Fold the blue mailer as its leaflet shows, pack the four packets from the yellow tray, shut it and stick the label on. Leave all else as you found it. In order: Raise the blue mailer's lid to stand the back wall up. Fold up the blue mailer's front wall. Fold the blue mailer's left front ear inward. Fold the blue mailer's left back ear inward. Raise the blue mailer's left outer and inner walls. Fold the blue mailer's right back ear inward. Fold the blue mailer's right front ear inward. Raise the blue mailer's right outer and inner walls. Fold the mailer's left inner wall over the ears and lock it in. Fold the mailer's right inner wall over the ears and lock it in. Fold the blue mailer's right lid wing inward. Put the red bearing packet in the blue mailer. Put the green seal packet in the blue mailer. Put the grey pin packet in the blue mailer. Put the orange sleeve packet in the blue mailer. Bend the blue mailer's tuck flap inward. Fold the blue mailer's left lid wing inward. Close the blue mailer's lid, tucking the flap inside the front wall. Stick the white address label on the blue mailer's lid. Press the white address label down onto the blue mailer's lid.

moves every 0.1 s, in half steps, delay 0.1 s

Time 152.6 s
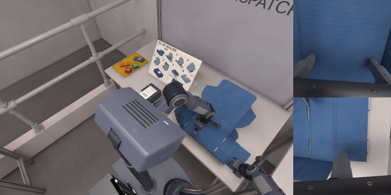C553 R600750307496591542568533435000e582637236 L569756367500600500425500434110e519639355

hold
R500500500
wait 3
R467508485
R442518474
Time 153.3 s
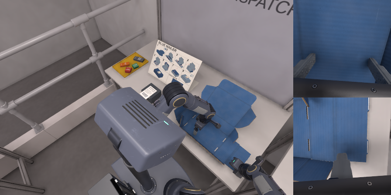C553 R600750307496591542568533435000e582637236 L569756367500600500425500434110e519639355

R443514487
R462504513
R489490531
R510482538
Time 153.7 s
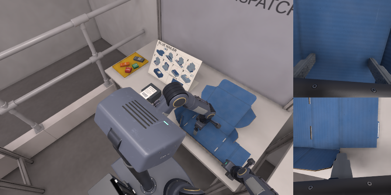C553 R591752305496591542568533434000e580635237 L569756367500600500424500435110e519639355

R518476553
R515472565
R504474576
R490478579
